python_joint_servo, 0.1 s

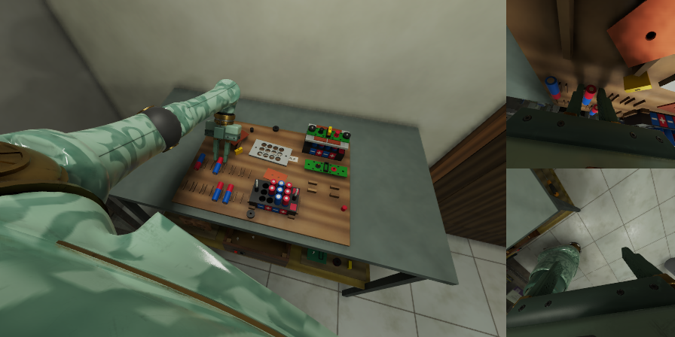R joints 8 42 12 115 152 165 114, 356 -434 145, 0 0 -100, 0 -100 0, 110. L joints 55 29 -43 36 111 -137 67, 444 379 26, -53 -17 -83, 31 -95 0, 25. Torso joints 363. Base. Head 32 55. Camera 119 39 608, 49 31 -82, 54 -84 0
right.servo_j([0.133, 0.727, 0.215, 2.007, 2.649, 2.876, 1.987])
right.gripper.move(0.110)
left.servo_j([0.957, 0.511, -0.749, 0.621, 1.942, -2.389, 1.163])
left.gripper.move(0.025)
torso.move(0.363)
base.move(0.000, 0.000, 0.000)
head.move(0.566, 0.957)

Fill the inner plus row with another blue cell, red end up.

left.servo_j([0.952, 0.514, -0.751, 0.638, 1.936, -2.384, 1.163])
left.gripper.move(0.000)
